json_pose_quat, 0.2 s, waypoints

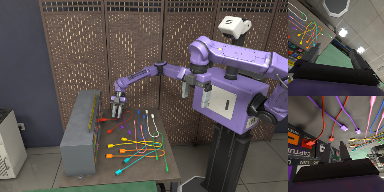R 501 -451 83, 46 41 -79, -66 75 0, 26. L 417 75 409, 0 0 -100, 0 100 0, 94. Camera 1051 575 821, -53 -71 -46, -81 59 1
{"right": {"position": [0.501, -0.451, 0.083], "rotation": [0.302, -0.334, 0.886, 0.116], "gripper": 0.026}, "left": {"position": [0.417, 0.075, 0.409], "rotation": [0.000, 0.000, 1.000, 0.000], "gripper": 0.094}}

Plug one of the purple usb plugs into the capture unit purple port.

{"right": {"position": [0.491, -0.441, 0.081], "rotation": [0.280, -0.468, 0.823, 0.161]}}
